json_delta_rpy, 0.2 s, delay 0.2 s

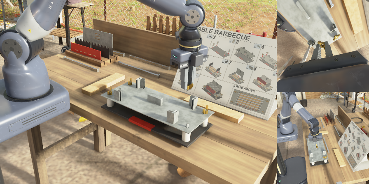R 350 -454 182, 4 -2 -100, 95 -30 4, 16. Base. Camera -414 -871 582, 70 56 -45, 63 -77 2

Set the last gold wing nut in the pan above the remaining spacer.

{"arm": {"position": {"x": -16.8, "y": -13.6, "z": -23.2}, "rotation": {"roll": 0.2, "pitch": 0.4, "yaw": 0.1}, "grip": 0.00}}
